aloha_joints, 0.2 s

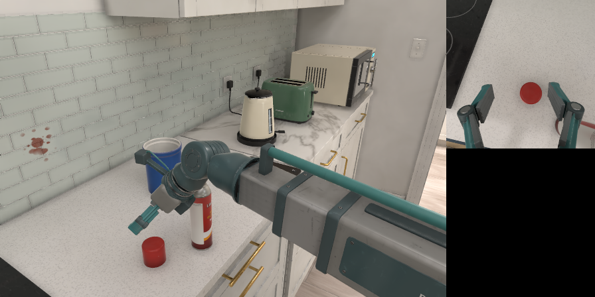R joints 101 93 57 57 17 -54 151, -36 -714 155, 11 -66 -74, -98 -21 4, 78. Torso joints 715. Base. Camera 376 -254 595, -77 -48 -42, -53 85 0
[1.766, 1.621, 0.057, 0.057, 0.296, -0.942, 2.628, 0.81, 0.715, 0.000, 0.000, 0.000]

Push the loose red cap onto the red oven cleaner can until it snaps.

[1.754, 1.572, 0.064, 0.064, 0.210, -0.910, 2.796, 0.81, 0.715, 0.000, 0.000, 0.000]
